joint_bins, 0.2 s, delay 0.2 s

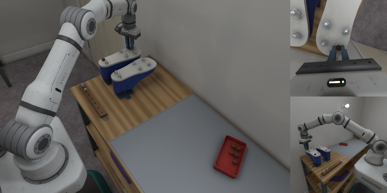R joints -32 53 56 0 71 7, 659 373 154, 0 0 -100, -42 91 0, 16. Torso joints 441. Base. Camera 148 -484 810, 40 55 -73, 82 -57 2

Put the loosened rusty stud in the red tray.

128 129 125 127 131 52 0 128 128 128 128
